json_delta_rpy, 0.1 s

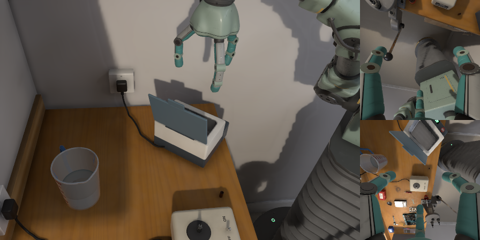R 410 -440 410, 0 0 -100, -31 95 0, 106, tips 0 -64 147, 51 30 147, -51 30 147. L 383 -24 412, 0 0 -100, 0 -100 0, 142, tips 0 82 147, 71 -41 147, -71 -41 147. Camera 909 -167 786, -61 -40 -69, -61 79 7

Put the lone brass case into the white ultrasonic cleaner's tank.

{"right": {"position": {"x": 0.8, "y": 1.9, "z": -1.6}, "rotation": {"roll": 0.0, "pitch": 0.1, "yaw": 7.4}, "grip": 0.61, "thumb": {"thumb_x": 0.0, "thumb_y": 2.5, "thumb_z": 0.1}, "index": {"index_x": -2.7, "index_y": -1.6, "index_z": 0.1}, "middle": {"middle_x": 2.7, "middle_y": -1.6, "middle_z": 0.1}}}
